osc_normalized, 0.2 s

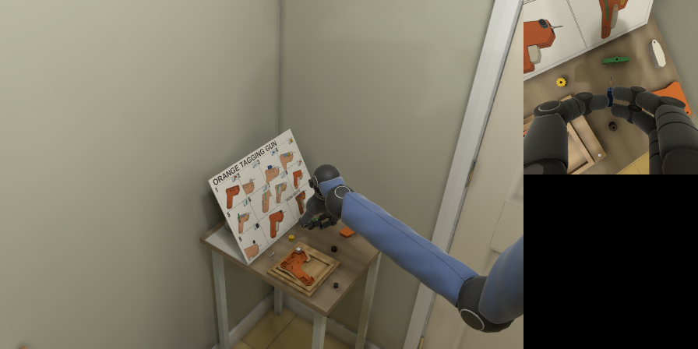R 610 -793 65, 9 -33 -94, -76 -63 15, 3, tips 0 -14 159, 15 11 160, -15 11 161. Base. Camera 372 378 1056, 30 -78 -56, -94 -35 -1

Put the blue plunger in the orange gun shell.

[0.015, 0.056, 0.017, -0.060, -0.284, -0.383, 1.00, 0.000, 0.000, 0.000, 0.000, 0.000, 0.000, 0.000, 0.000, 0.000, 0.000, 0.000, 0.000]
